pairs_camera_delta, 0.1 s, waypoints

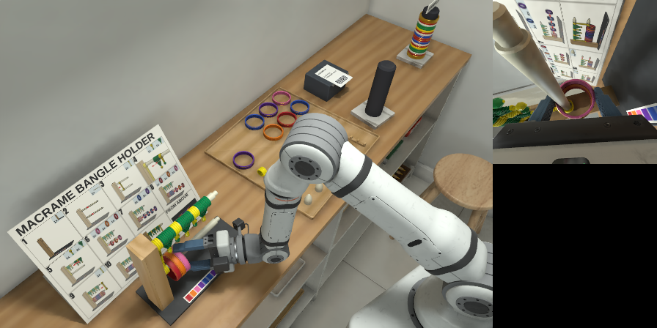R -156 226 1010, -99 14 2, 12 74 66, 67. Base. Camera 1015, 0 -65 -76

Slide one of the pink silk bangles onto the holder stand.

position x=+0 y=+0 z=+0 rotation rx=+0.1 ry=-0.2 rz=-0.5 grip=+13 | base forward=+0 left=+0 turn_left=+0.0
